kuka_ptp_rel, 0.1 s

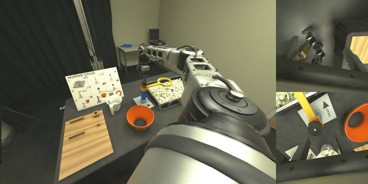R joints 93 73 -97 62 -86 89 118, 428 -575 267, -2 2 -100, -77 63 3, 60. L joints 93 77 -86 135 95 -95 107, 303 274 306, 0 0 -100, 75 -66 0, 110. Torso joints 470. Base. Camera 92 -69 617, 48 -63 -61, -80 -61 0

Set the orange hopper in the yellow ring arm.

R: PTP_REL {A1 -1.50, A2 0.23, A3 0.09, A4 2.97, A5 1.62, A6 -0.24, A7 3.47}
R: GRIP(49.7)
L: PTP_REL {A1 0.02, A2 -0.05, A3 0.01, A4 0.04, A5 0.01, A6 -0.02, A7 0.09}
